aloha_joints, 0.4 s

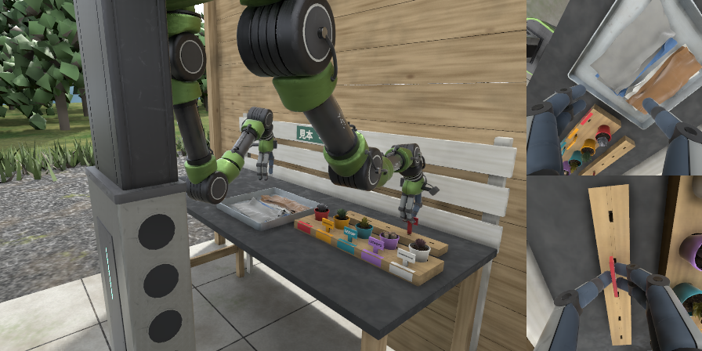R joints -13 41 51 -10 -53 -165, 756 -84 888, 0 0 -100, -100 -1 0, 0, tips 0 -9 145, 12 7 147, -12 8 146. L joints 19 8 121 -10 -90 -168, 502 386 992, 0 0 -100, 82 57 0, 79, tips 0 49 145, 12 -47 147, -12 -48 147. Torso joints 654. Base. Camera -288 -658 1320, 58 78 -25, 80 -60 -1
[0.336, 0.142, 2.109, -0.167, -1.566, -2.930, 0.63, 0.000, 0.049, 0.145, 0.012, -0.047, 0.147, -0.012, -0.048, 0.147, -0.222, 0.714, 0.895, -0.174, -0.928, -2.875, 0.00, 0.000, -0.009, 0.145, 0.012, 0.007, 0.147, -0.012, 0.008, 0.146, 0.654, 0.000, 0.000, 0.000]

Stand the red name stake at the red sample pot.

[0.336, 0.142, 2.110, -0.167, -1.566, -2.930, 0.63, 0.000, 0.049, 0.145, 0.012, -0.048, 0.147, -0.012, -0.048, 0.147, -0.226, 0.702, 1.014, -0.165, -1.033, -2.885, 0.00, 0.000, 0.002, 0.140, 0.012, -0.004, 0.142, -0.012, -0.002, 0.142, 0.654, 0.000, 0.000, 0.000]
